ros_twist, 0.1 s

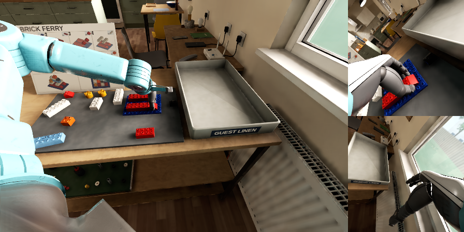R 464 -115 350, 0 0 -100, 100 0 0, 96, tips 15 -12 123, 21 106 124, 4 106 125. L 521 377 37, 2 0 -100, -79 -62 -2, 26, tips 15 -25 124, 20 -66 125, 4 -66 125. Base. Camera 194 45 428, 58 40 -71, 56 -83 0

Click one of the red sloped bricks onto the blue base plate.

right_twist: {linear: {x: 0.000, y: 0.000, z: 0.000}, angular: {x: 0.00, y: 0.00, z: 0.00}}
right_gripper: {position: 0.096}
right_thumb: {thumb_x: 0.000, thumb_y: 0.000, thumb_z: 0.000}
right_index: {index_x: 0.000, index_y: 0.000, index_z: 0.000}
right_middle: {middle_x: 0.000, middle_y: 0.000, middle_z: 0.000}
left_twist: {linear: {x: 0.003, y: -0.003, z: 0.028}, angular: {x: 0.00, y: 0.00, z: 0.00}}
left_gripper: {position: 0.013}
left_thumb: {thumb_x: -0.005, thumb_y: 0.066, thumb_z: 0.015}
left_index: {index_x: 0.000, index_y: -0.046, index_z: 0.010}
left_middle: {middle_x: 0.000, middle_y: -0.026, middle_z: 0.006}
cmd_vel: {linear: {x: 0.000, y: 0.000}, angular: {z: 0.00}}
